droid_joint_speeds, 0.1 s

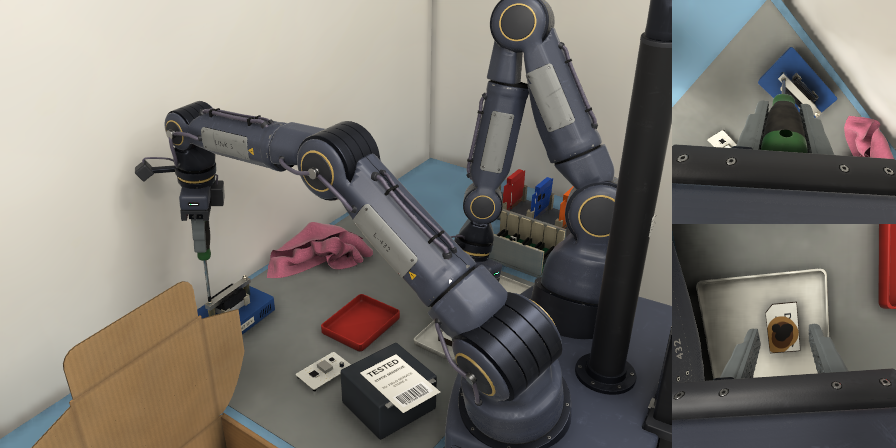R joints -14 33 -5 145 -12 0 119, 265 -94 48, 4 30 -95, 99 -12 0, 50. L joints -20 61 -26 38 1 82 -138, 667 134 219, 7 3 -100, 59 -81 2, 31. Torso joints 578. Base. Camera -202 952 939, 49 -70 -52, -83 -55 -5

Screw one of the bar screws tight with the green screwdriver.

[-0.01, -0.01, 0.00, 0.00, 0.00, 0.01, 0.00, 0.54, -0.13, 0.09, -0.51, -0.11, 0.43, 0.12, 1.22, 1.00, -0.003, 0.000, 0.000, 0.00]
